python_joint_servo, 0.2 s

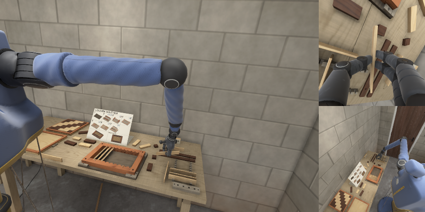R joints 65 109 -113 95 -20 11 77, 329 -917 106, 39 3 -92, 92 4 39, 1, tips 0 -9 175, 15 15 178, -15 15 178. Torso joints 919. Base. Camera -637 -641 790, 94 -18 -29, -16 -98 9
arm.servo_j([1.133, 1.896, -1.981, 1.656, -0.351, 0.184, 1.339])
arm.gripper.move(0.001)
arm.move_thumb(0.000, -0.009, 0.175)
arm.move_index(0.015, 0.015, 0.178)
arm.move_middle(-0.015, 0.015, 0.178)
torso.move(0.919)
base.move(0.000, 0.000, 0.000)

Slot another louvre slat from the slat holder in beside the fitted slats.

arm.servo_j([1.135, 1.919, -2.006, 1.731, -0.286, 0.224, 1.204])
arm.gripper.move(0.000)
arm.move_thumb(0.000, 0.004, 0.169)
arm.move_index(0.015, 0.002, 0.173)
arm.move_middle(-0.015, 0.002, 0.172)
